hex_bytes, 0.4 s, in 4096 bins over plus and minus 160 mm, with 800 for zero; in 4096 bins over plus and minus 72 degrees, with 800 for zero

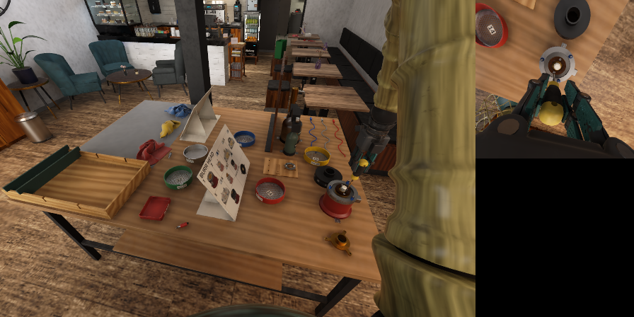R 479 521 583, 0 100 0, 100 0 -9, 31. Base. Head -16 40. Camera 818, 0 64 77, 100 0 0

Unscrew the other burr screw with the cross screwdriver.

7FE7F8847800800800FF3800800800800800
